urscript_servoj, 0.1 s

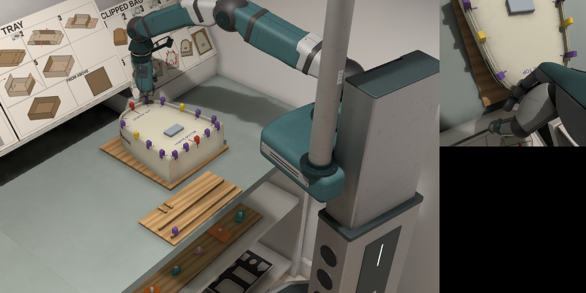R joints -21 68 51 61 -116, 686 204 923, 44 -41 -80, -59 54 -60, 15, tips 21 9 124, 20 38 112, 5 41 64. Torso joints 717. Base. Camera -830 993 1979, 65 -46 -60, -57 -82 1
servoj([-0.3711, 1.1783, 0.8968, 1.0669, -2.0234])
rq_move(214)
set_thumb([0.021, 0.009, 0.124])
set_index([0.020, 0.038, 0.112])
set_middle([0.005, 0.041, 0.064])
set_torso([0.717])
set_base([0.000, 0.000, 0.0000])

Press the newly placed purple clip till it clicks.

servoj([-0.3719, 1.1905, 0.8989, 1.0533, -2.0225])
rq_move(213)
set_middle([0.006, 0.041, 0.064])
